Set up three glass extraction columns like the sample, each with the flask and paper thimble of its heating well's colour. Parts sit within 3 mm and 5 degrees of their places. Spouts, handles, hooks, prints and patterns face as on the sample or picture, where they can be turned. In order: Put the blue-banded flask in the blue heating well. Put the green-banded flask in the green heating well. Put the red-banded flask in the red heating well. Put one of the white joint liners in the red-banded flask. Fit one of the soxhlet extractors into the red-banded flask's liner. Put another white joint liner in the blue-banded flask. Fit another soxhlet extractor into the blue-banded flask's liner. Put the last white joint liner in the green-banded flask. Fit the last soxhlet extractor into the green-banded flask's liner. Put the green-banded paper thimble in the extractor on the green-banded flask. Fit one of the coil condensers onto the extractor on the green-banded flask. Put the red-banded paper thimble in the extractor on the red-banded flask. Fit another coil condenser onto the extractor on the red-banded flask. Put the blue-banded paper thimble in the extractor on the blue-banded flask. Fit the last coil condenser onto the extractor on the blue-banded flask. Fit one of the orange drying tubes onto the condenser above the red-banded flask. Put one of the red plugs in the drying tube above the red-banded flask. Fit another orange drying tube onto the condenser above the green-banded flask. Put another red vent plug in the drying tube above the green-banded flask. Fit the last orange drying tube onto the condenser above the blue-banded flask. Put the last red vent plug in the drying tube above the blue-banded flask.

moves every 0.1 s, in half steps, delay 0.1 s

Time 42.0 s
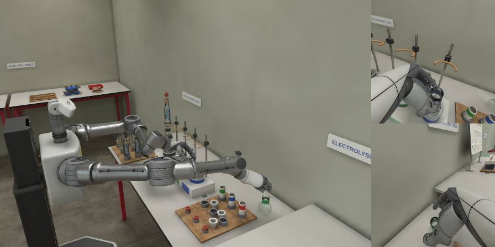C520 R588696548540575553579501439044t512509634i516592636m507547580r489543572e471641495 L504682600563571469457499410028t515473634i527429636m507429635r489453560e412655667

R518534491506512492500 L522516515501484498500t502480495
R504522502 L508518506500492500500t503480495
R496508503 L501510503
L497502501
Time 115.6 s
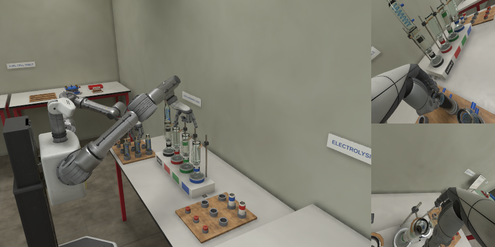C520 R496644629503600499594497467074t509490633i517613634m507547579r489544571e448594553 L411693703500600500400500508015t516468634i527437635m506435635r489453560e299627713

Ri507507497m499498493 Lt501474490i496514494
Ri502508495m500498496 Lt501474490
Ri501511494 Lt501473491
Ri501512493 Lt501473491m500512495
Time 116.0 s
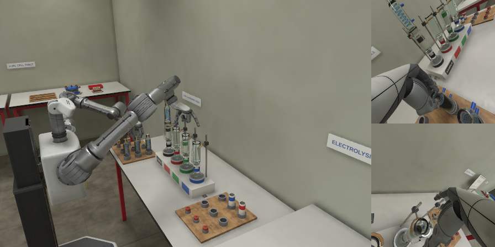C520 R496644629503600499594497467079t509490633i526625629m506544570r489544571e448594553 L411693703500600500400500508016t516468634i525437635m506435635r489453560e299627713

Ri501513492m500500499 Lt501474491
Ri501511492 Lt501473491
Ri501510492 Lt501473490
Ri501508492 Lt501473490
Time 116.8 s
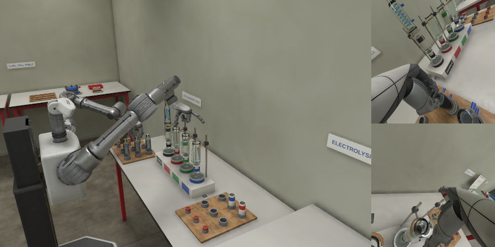C520 R496644629503600499594497467092t509490633i528653607m506544569r489544571e448594553 L411693703500600500400500508016t516468634i525437635m507435635r489453560e299627713

R487496505506504510500 Lt501473490
R480494510510508516500 Lt501474490
R478494514515512520500 Lt500474490
R476494513516512523500 Lt500474490
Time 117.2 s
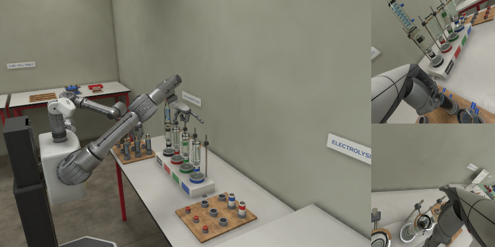C520 R492643632492599507592510461094t509490633i529655604m506544569r489544571e449595554 L411693703500600500400500508016t516468634i525437635m507435635r489453560e299627713

R476492513517512524500 Lt500474491i498514495
R475492515518514527500 Lt500474491
R473492514519514529500 Lt500474491
R476492513519514529500 Lt500474490m499513494
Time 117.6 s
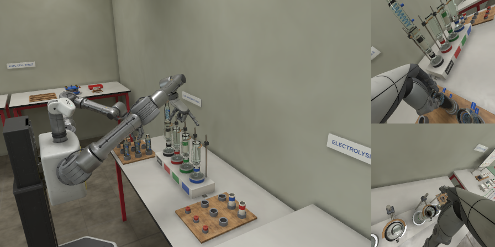C520 R487642636477595519585530456094t509490633i529655604m506544569r489544571e451598554 L411693703500600500400500508015t516468634i527437635m507435635r489453560e299627713

R480492510520516527500 Lt500474490
R480494508520516527500 Lt500474490
R483494507520514527500 Lt500474491
R486494506518514527500 Lt500474491
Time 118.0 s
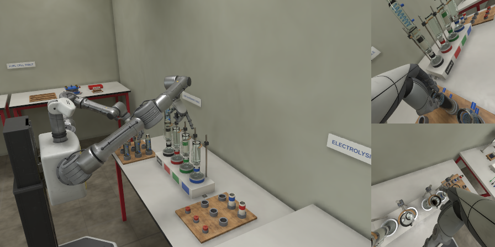C520 R482640639461585536570553453094t509490633i529655604m506544569r489544571e454602553 L411693703500600500400500508015t516467634i527437635m507435635r489453560e299627713

R487496505516512526500 Lt500474491
R488498503516512523500 Lt500474490
R488498501515510520500 Lt500474490
R492498498510508516500 Lt500474491
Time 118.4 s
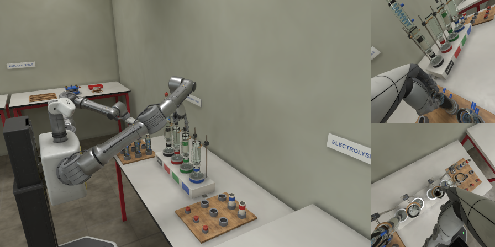C520 R479639642451571550555570454094t509490633i529655604m506544569r489544571e458607550 L411693703500600500400500508015t516468634i527437635m507435635r489453560e299627713

Lt500474491
Lt500474490
R499498497502500501500 Lt500474490
Lt500474490
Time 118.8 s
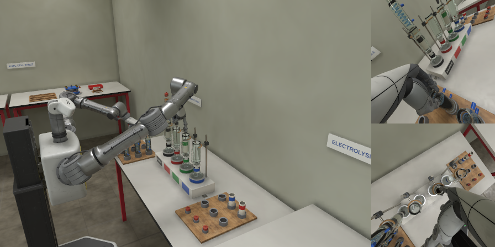C520 R478639642449567554550574455094t509490633i529655604m506544569r489544571e460609548 L411693703500600500400500508015t516468634i527437635m507435635r489453560e299627713

R499504497 Lt500474491
R496516498499500506500 Lt500474491
R495528497498500508500 Lt500474491
R497540496e511518501 Lt500474490
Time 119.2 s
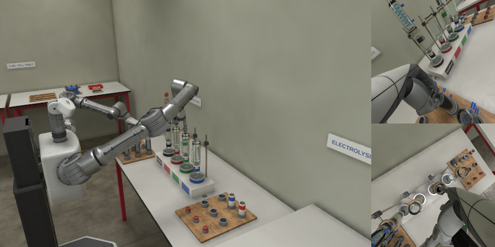C520 R478641642447565554547576455094t509490633i529655604m506544569r489544571e461610548 L411693703500600500400500508015t516468634i527437635m507435635r489453560e299627713

R500544496e510516494 Lt500474490
R500542496 Lt500474490
R499538497501500498500 Lt500474491
R499534497503500495500 Lt500474491i496514494
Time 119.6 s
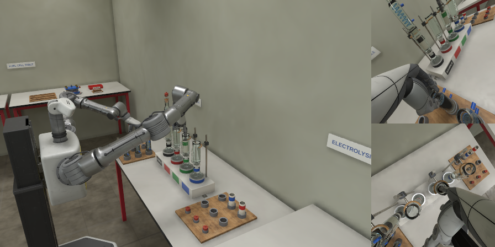C520 R478652642447565554547576455094t509490633i529655604m506544569r489544571e464614546 L411693703500600500400500508015t516468634i527437635m507435635r489453560e299627713

R501524498502500492500 Lt500474491
R502512496503500490500 Lt500474490
R499504497503500493500 Lt500474491
R499498497504500497500 Lt500473491i498514495
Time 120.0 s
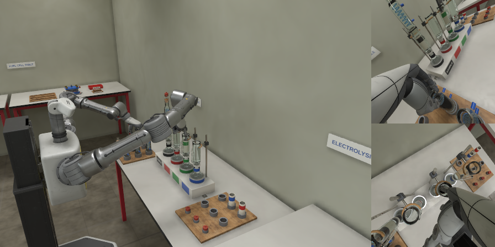C520 R478656642450567555551574456094t509490633i529655604m506544569r489544571e464615544 L411693703500600500400500508016t516468634i525437635m507435635r489453560e299627713

R499496497 Lt500474491
R500498496496500498500 Lt500473491
Lt500474490
R499498497502500501500 Lt500474490
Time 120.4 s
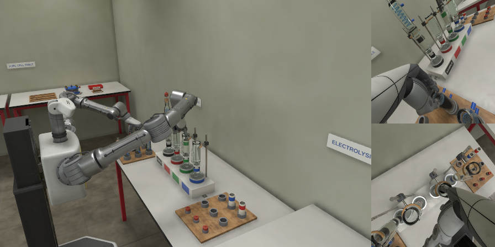C520 R478656642451568554552573456094t509490633i529655604m506544569r489544571e464615544 L411693703500600500400500508015t516468634i526437635m507435635r489453560e299627713

R499496497 Lt500474490
R500500496498500499500 Lt500474491
R497500496 Lt500474491
R496498498502500501500 Lt500474491
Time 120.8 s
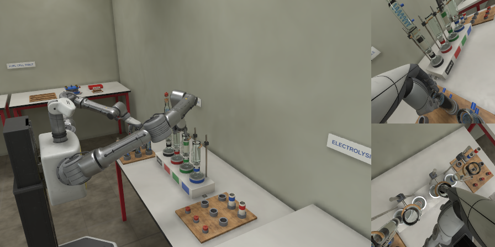C520 R479656642451568554552573456094t509490633i529655604m506544569r489544571e464615543 L411693703500600500400500508015t516468634i526437635m507435635r489453560e299627713

R498496499505500503500 Lt500474491
R500498496500500500500 Lt500474491
R500500496495500497500 Lt500474491
R499500497499500497500 Lt500474491
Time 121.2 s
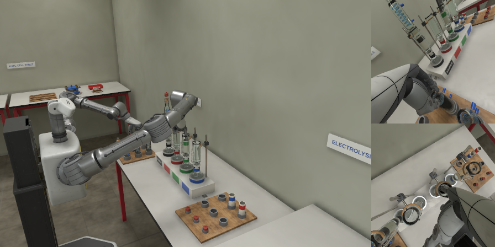C520 R478656642451568555552573456094t509490633i529655604m506544569r489544571e464615543 L411693703500600500400500508015t516468634i526437635m507435635r489453560e299627713

R498498499502500501500 Lt500474491
R497494496502500505500 Lt500474491
R497490496499500506500 Lt500474491
R497484496499500506500 Lt500474491
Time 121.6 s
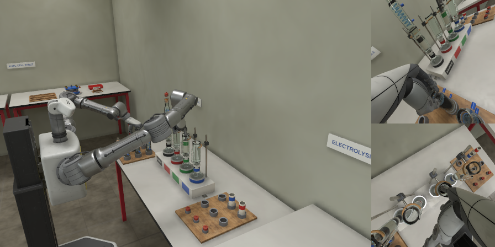C520 R478655642449567554550574456094t509490633i529655604m506544569r489544571e464615544 L411693703500600500400500508015t516468634i526437635m507435635r489453560e299627713

R496476498 Lt500474491
R497466496499500502500 Lt500474491
R497466496 Lt500474491
R497480496 Lt500474491
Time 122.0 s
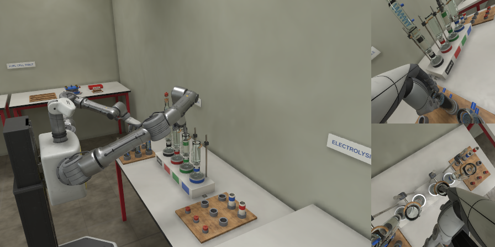C520 R478650642448566554548575455094t509490633i529655604m506544569r489544571e463614545 L411693703500600500400500508015t516468634i526437635m507435635r489453560e299627713

Lt500474491
Lt500474491
Lt500474491
R499492497 Lt499474490
R499474497 Lt499474490
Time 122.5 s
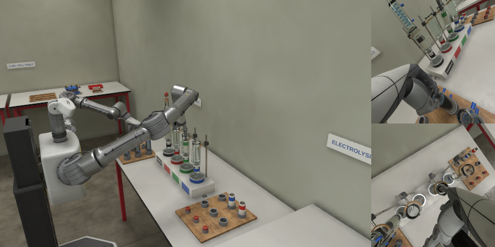C520 R478648642448566554548575455094t509490633i529655604m506544569r489544571e463613546 L411693703500600500400500508015t516468634i526437635m507435635r489453560e299627713

R499456497 Lt499474491
R499442497 Lt499474491
R497446496 Lt499474491
R497470496 Lt499474491
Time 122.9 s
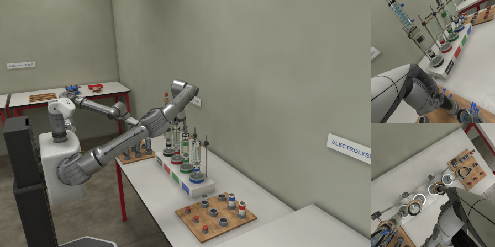C520 R478640642448566554548575455094t509490633i529655604m506544569r489544571e460610548 L411693703500600500400500508015t516468634i526437635m507435635r489453560e299627713

Lt499474491
Lt499474491
Lt499474491
R500494496499498497500t501506501i491473522m501503511 Lt499474491
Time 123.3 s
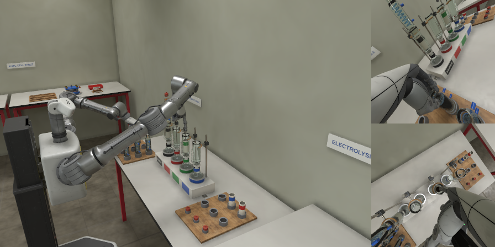C520 R478636642448566554548575455094t509490633i529655604m506544569r489544571e459608549 L411693703500600500400500508015t516468634i526437635m507435635r489453560e299627713

R506488492494494490500t501509501i487444531 Lt499474490
R512484488490492484500t502511500i490447524 Lt499474490
R513482486487490481500t502510500i496466509 Lt499474491
R516484485484488477500t501506500i499490501m500501501 Lt499474491i496514494
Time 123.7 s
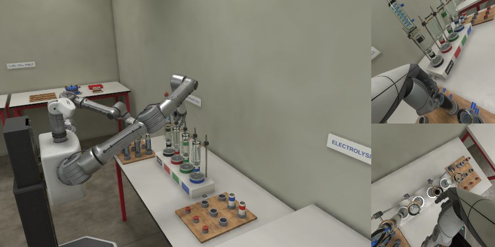C520 R480634641451573548556568454057t510501634i517601635m507546580r489544571e456605552 L411693703500600500400500508015t516468634i526437635m507435635r489453560e299627713

R519484485484486474500t501505500i500496500 Lt499474491
R519488483483486472500i500498500 Lt499474491
R519492483483484472500t501511500i501490500m500500498r500500498 Lt499474491
R519496483483484472500t500502500i500499500m500499500r500499500 Lt499473491
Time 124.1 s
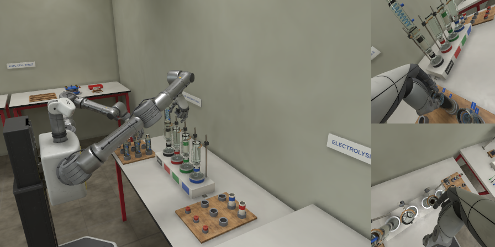C520 R484633638460585535571553453048t511507634i516594635m507547580r489544571e453601555 L411693703500600500400500508016t516468634i525437635m507435635r489453560e299627713

R519504483483486472500t500499500i500503500m500500501r500500501 Lt499473491
R519510483483486472500m500500501r500500501 Lt499473491i498514495
R519514483482486473500i500502500 Lt499473491
R518516482482486473500 Lt499473491
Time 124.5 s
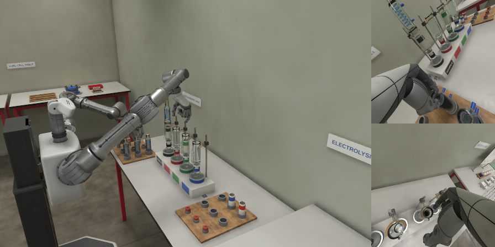C520 R490634634476595519585530456045t512509634i516593635m507547580r489544571e450597555 L411693703500600500400500508016t515468634i525437635m507435635r489453560e299627713

R515520483484486474500 Lt499473490
R514522485486488478500e493488497 Lt499473490
R513522486487490481500 Lt499473490
R510516489490492484500 Lt498474490
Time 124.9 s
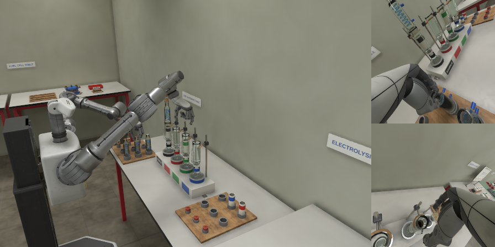C520 R494639630493600505593509463046t512508634i516594635m507547580r489544571e448594554 L411693703500600500400500508016t516468634i525437636m507435635r489453560e299627713

Lt498474490
R500500496499498497500 Lt498474490
Lt498474491
Lt498474491
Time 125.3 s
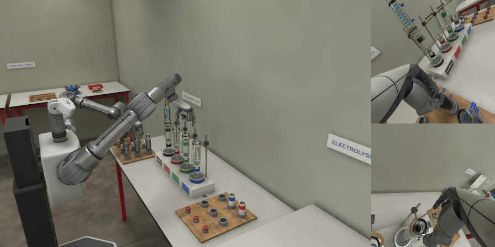C520 R496641629500600500594500467046t512508634i516594635m507547580r489544571e447593553 L411693703500600500400500508016t516468634i525437636m507435635r489453560e299627713

R498498495t500502500i500497500 L499492497t498474491
R501500485t501504500i500495500 L499482497t498474491
R503502470i500495500 L499468497t498474491
R509504449t501504500i500496500 L499452497t498474491
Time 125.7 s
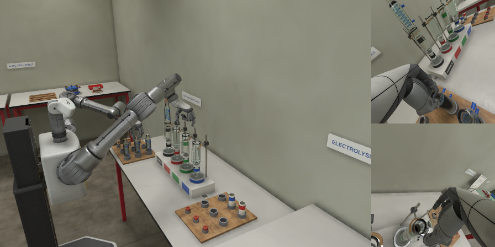C520 R496641628500600500594500467043t512510634i516591635m507547580r489544571e448592552 L411691703500600500400500508016t516468634i525437636m507435635r489453560e299626713

R511508430t501503500 L503438493t498474491
R515512414t500505500i500494500m500500499 L513428477t498474491
R520516408t500498500i500499500m500501500 L526424459t498474491e532478502
R525522406t500501500m500500501 L538426445t498474491e549474504
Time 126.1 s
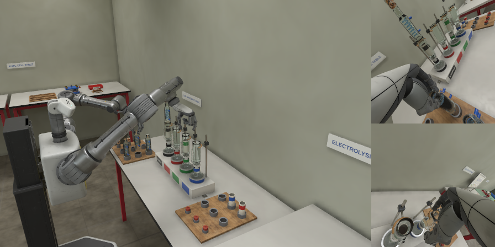C520 R499643614501600500594500467036t513515634i516586635m507547580r489544571e451591538 L412679701500600500400500508016t516468634i525437636m507435635r489453560e299624712

R531526408m500500501 L547430434t498474491e564474506
R535530415t500501500 L554434430t498474491e573474504
R538536416 L556436429t498474491e580472501
R543540421500498500500 L559440428t497474491e584470496
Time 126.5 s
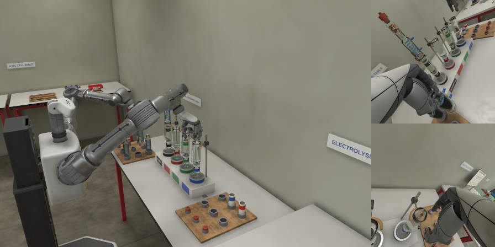C520 R507650593500600500594500467036t513515634i516586635m507547581r489544571e455594516 L424662687500600500400500508016t516468634i525437636m507435635r489453560e315617713

R545540424 L561438429t497474491e587466491
R547544425 L563438433t497474491e588468487
R546546427 L564440436t497474491e589466481
R547548430 L563440437t497474491e586464473
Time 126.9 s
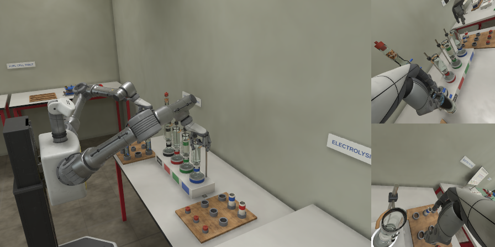C520 R517660576500600500595500468036t513515634i516586635m507547581r489544571e457600503 L438649672500600500400500508016t516468634i525437636m507435635r489453560e334609710

R549546430500498500500 L565438438t497474491
R552548434 L564436440t497474491
R555548437 L564438440t497474491
R555548440 L566438441t497474491
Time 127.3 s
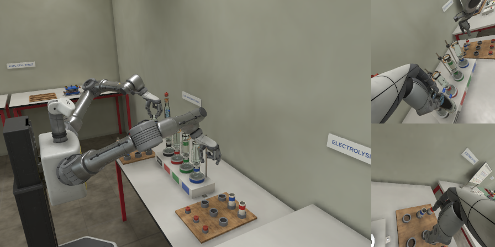C520 R528671562500600500595500469036t513515634i516586635m507547581r489544571e459607495 L452636658499600500400499508016t516468634i525437636m507435635r489453560e352602701

R560546440 L570440443t497474491m500512495e581468443
R562546445 L572444443t497474491e579470438
R563546448501498498500 L574448443t497474491m499512495e581478433
R565548452 L577454446t497474491e584486427
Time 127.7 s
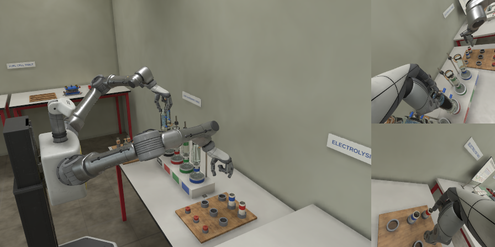C520 R540681551499600500595501469036t513515634i516586635m507547581r489544571e461613492 L466625647499600500400499508016t516468634i526437636m508435635r489453560e365596692

R566548454 L581460448t497474490e582490422
R565552458 L584466450t497474490e583496416
R557554465 L579476451t497474490e578504416
R541556475 L566492461t496474491e564512427
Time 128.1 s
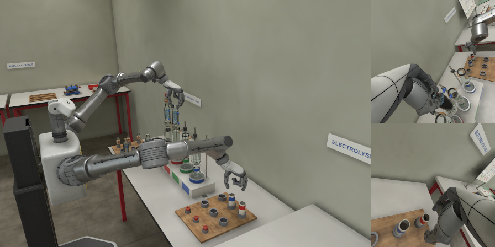C520 R555692540499600500595501470036t513515634i516586635m507547581r489544571e465622493 L485616635499600500400499508016t516468634i526437636m506435635r489453560e383593674

R525548485 L548504474t496474491e548516447
R509532495 L523514489t496474491e527516477
R500516500 L504516497t496474490m500512494e512512499
R496504503 Lt496474490e505508503
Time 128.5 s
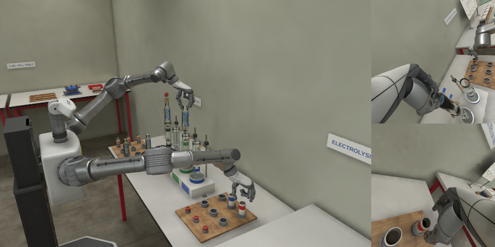C520 R562704536500600501595501470036t513515634i516586635m507547581r489544571e468629495 L496618628499600500400499508016t516468634i526437636m506435635r489453560e393595664

L496500503t496474491
Lt496474491
Lt496474491
R497498501 Lt496474491
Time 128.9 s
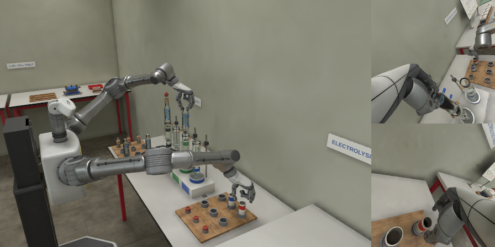C520 R562704536500600501595500469036t513515634i516586635m507547581r489544571e468630495 L496619629500600500400500508016t516468634i526437636m507435635r489453560e393596664

Lt496474491
R494496504 L494498504t496474491
L493498505t496474491
R496496505 L494498504t496474491
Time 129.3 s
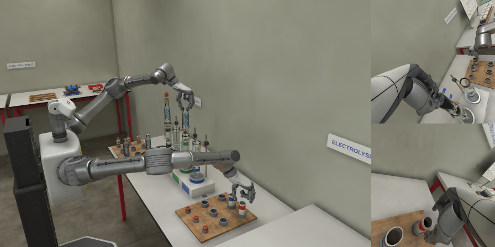C520 R562705536500600501595500469036t513515634i516586635m507547581r489544571e468629495 L496619629500600500400500508016t516468634i526437636m507435635r489453560e392596664

Lt496474491
R497496501 Lt496474491
Lt496474491
R496500498498500499500t500501500i500497500 Lt496474491
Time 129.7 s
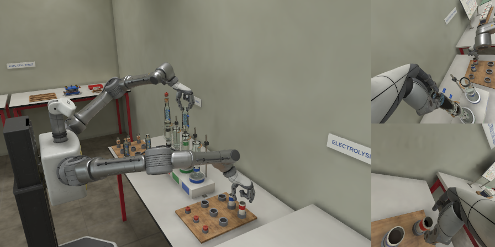C520 R562704537500600501595500469036t513515634i516586635m507547581r489544571e468629495 L496619629500600500400500508016t515468634i525437636m507435635r489453560e392596665

R496512498498498495500t501505500i500494500 Lt496474491
R496520498496498494500t501508500i500491500 Lt496474491
R496518498t502510500i500490500 Lt496474491
R497512501t502509500i500489500 Lt496474491
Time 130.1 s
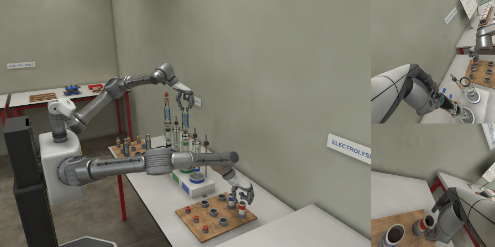C520 R562708536503600499595497470026t514521634i516579636m507547581r489544571e468630495 L496619629500600500400500508016t515468634i526437636m507435635r489453560e392596665

R497504501501500498500t501508500i500489500 Lt496474491
Rt501508501i500495500 Lt496474491
Rt500499500m500500499 Lt495474491
Rt500501499i501495498m500500497r500500498 Lt495474491
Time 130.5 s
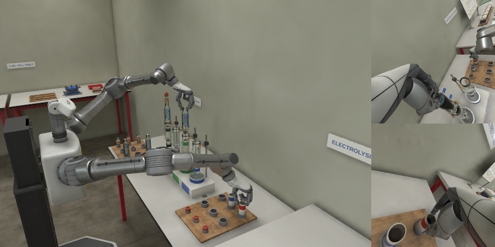C520 R562709536503600499595496470015t515528635i516571636m507547581r489544571e469631495 L496619629500600500400500508016t515468634i525437636m507435635r489453560e392596665

R497498501m500500496r500500497 Lt495474491
Rt501507499i501493499r500500497 Lt495474491
Ri500495500m500500497r500500497 L496498500500502500500t495474491i498513495
Rt501506499r500501498 L496500500500508500500t495474491
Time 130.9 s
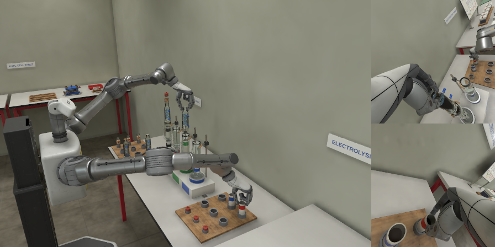C520 R562709536503600499595496470015t515526634i517569636m507547577r489544568e469631495 L496619629500600500400500508016t515468634i526437636m507435635r489453560e392596665

Rm500500498r500501498 L497500501498512499500t495474491
L497500501498514499500t495474491
L496504500498512499500t495474491
L496510500t495474491
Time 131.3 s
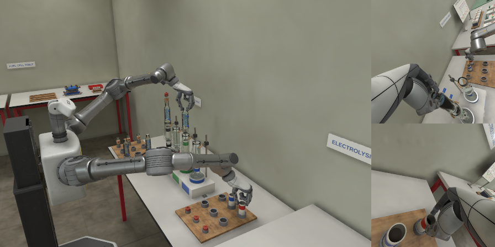C520 R562709536503600499595496470015t515527634i516569636m507547575r489545566e469631495 L496620629500600499402500518016t515468634i526437635m507435635r489453560e393598666

L495516502500502500500t495474491
L496520500t495474491
L497522501t495474491
L497524501t495474491
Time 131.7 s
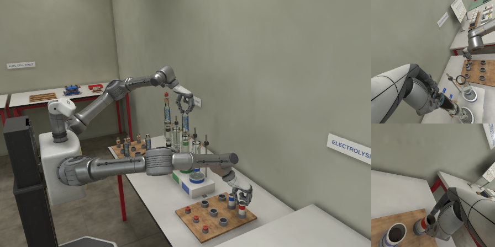C520 R562709536503600499595496470015t515526634i516569636m507547575r489545566e469631495 L496624629500600499402500519016t516468634i526437635m507435635r489453560e393599668

L497524501t495474491m499512495
L497524501t495474491e504508502
L497518501t495474491
Lt495474491
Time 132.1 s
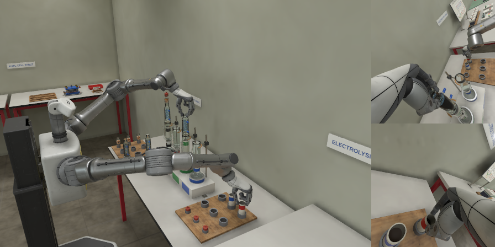C520 R562709536503600499595496470015t515527634i516569636m507547575r489545566e469631495 L496628629500600499402500519016t516468634i526437635m507435635r489453560e393601670

L497504501t495474491
Lt495474491
Lt495474491
Lt495474491
Lt495474491
R497492501 Lt497484495i498508497m499507497
R497482501 L497502501t499497500i500501500m500501500
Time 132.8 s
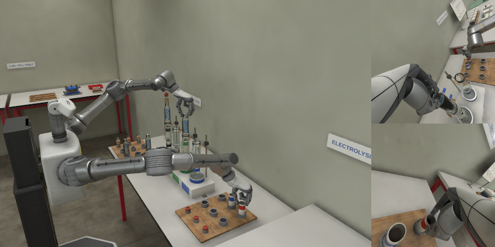C520 R562709536503600499595496470015t515526634i516569636m507547575r489545566e469631495 L496629629500600499402500519016t515468634i526437635m507435635r489453560e392601670

R497468501 L497500501t500501500i500499500m500499500
R497454501
R490440502 L496496500t500500499i500499500m500499500
R474426508499498502500e486462493 L495488502i500499500m500499500
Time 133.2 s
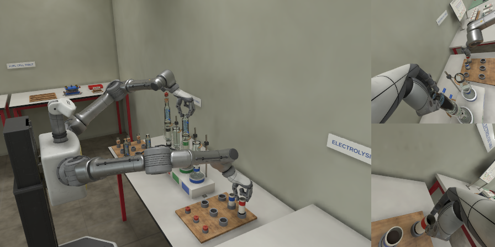C520 R562702536503600499595496470015t515527634i516569636m507547575r489545566e468628494 L496629629500600499402500519020t515471634i527436636m507434635r489453560e392601670

R456420512499496502500 L495476502t500503500i500496500m500496500
R440420518 L495462502t499507500i499490500m500492500r500502504
R428424521501496503500 L493454501t499509500i499487500m500489500r500501505
R423426525 L487456509t498509500i499487500m500489500r500501506
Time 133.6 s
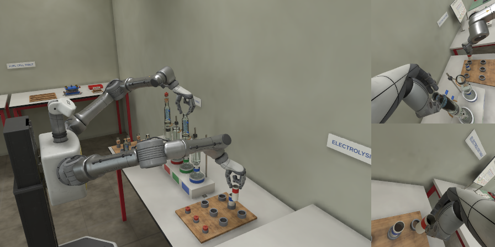C520 R552685539503600499596497472015t515527634i516569636m507547575r489545566e463618490 L496623629500600499402500519031t514475634i526429636m507427635r489454562e392599668

R420430528500496504500 L474462521t499508500i500490500m500490500r500501506
R416432531500496504500 L455476538500498500500t499504500m500494500
R417434533501496503500 L441492549t500501500r500502504e455494552
R416436535501496503500 L434506555500498500500t500499500e446498561
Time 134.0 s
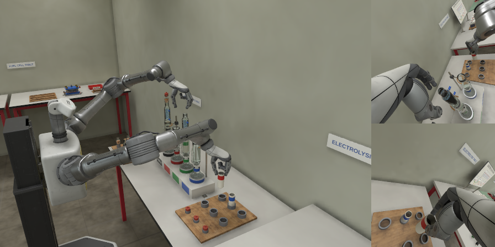C520 R535671545502600500597498475015t515527634i516569636m507547575r489545566e456610483 L489617635500600499402500518051t513484634i526417636m507416636r489456569e388596671

R417438538498496504500 L434516555e445506564
R418440541498494504500 L433528552e443514563
R420440546e485466513 L434534550e442518561
R423442549501496503500e488464521 L435538548e444520557
